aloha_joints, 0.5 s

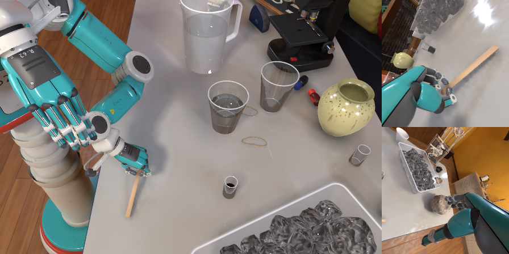R joints 123 7 -71 59 -108 99 -131, 430 -10 365, 0 0 -100, 100 0 0, 63, tips 10 -8 81, 14 69 82, 3 70 83, -8 70 80, -19 69 68. L joints 50 27 -65 109 11 -107 93, 364 94 31, 1 2 -100, -82 -58 -2, 1, tips 11 -23 72, 12 -39 72, 4 -29 44, -7 -27 39, -14 -27 35. Torso joints 280. Camera 696 -82 638, -44 46 -77, 71 70 1
[0.864, 0.479, -1.128, 1.895, 0.198, -1.870, 1.619, 0.01, 0.011, -0.023, 0.072, 0.012, -0.039, 0.072, 0.004, -0.029, 0.044, -0.007, -0.027, 0.039, -0.014, -0.027, 0.035, 2.153, 0.130, -1.239, 1.038, -1.891, 1.734, -2.292, 1.00, 0.010, -0.008, 0.081, 0.014, 0.069, 0.082, 0.003, 0.070, 0.083, -0.008, 0.070, 0.080, -0.019, 0.069, 0.068, 0.280]

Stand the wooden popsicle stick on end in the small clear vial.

[1.022, 0.566, -1.171, 2.044, 0.218, -1.915, 1.341, 0.00, 0.012, -0.027, 0.071, 0.013, -0.035, 0.071, 0.004, -0.030, 0.043, -0.007, -0.027, 0.039, -0.014, -0.027, 0.036, 2.153, 0.130, -1.239, 1.039, -1.891, 1.734, -2.292, 1.00, 0.010, -0.008, 0.081, 0.014, 0.069, 0.082, 0.003, 0.070, 0.083, -0.008, 0.070, 0.080, -0.019, 0.069, 0.068, 0.280]
